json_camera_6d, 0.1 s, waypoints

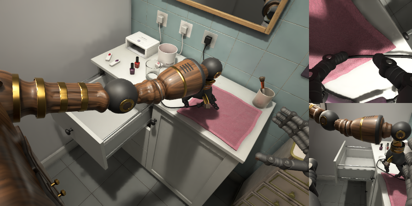R 299 82 486, -78 -50 37, 63 -62 48, 126, tips 0 -75 145, 23 74 147, 0 74 147, -23 74 147. L 176 9 875, -10 56 82, -99 0 -12, 36, tips 0 28 145, 23 -102 129, 0 -26 147, -23 -102 129. Camera 1503, 9 -69 -72
{"right": {"position": [0.299, 0.082, 0.486], "rotation": [0.011, -0.607, -0.795, 0.626, -0.615, 0.479], "gripper": 0.126, "thumb": [0.000, -0.075, 0.145], "index": [0.023, 0.074, 0.147], "middle": [0.000, 0.074, 0.147], "ring": [-0.023, 0.074, 0.147]}, "left": {"position": [0.176, 0.009, 0.875], "rotation": [0.067, 0.826, -0.560, -0.993, -0.002, -0.122], "gripper": 0.036, "thumb": [0.000, 0.028, 0.145], "index": [0.023, -0.102, 0.129], "middle": [0.000, -0.026, 0.147], "ring": [-0.023, -0.102, 0.129]}}

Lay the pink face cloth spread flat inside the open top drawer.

{"right": {"position": [0.299, 0.083, 0.486], "rotation": [0.009, -0.605, -0.796, 0.626, -0.617, 0.477], "gripper": 0.126, "thumb": [0.000, -0.075, 0.145], "index": [0.023, 0.074, 0.147], "middle": [0.000, 0.074, 0.147], "ring": [-0.023, 0.074, 0.147]}, "left": {"position": [0.173, 0.032, 0.896], "rotation": [0.067, 0.826, -0.560, -0.992, -0.003, -0.123], "gripper": 0.035, "thumb": [0.000, 0.027, 0.145], "index": [0.023, -0.102, 0.129], "middle": [0.000, -0.026, 0.147], "ring": [-0.023, -0.102, 0.129]}}
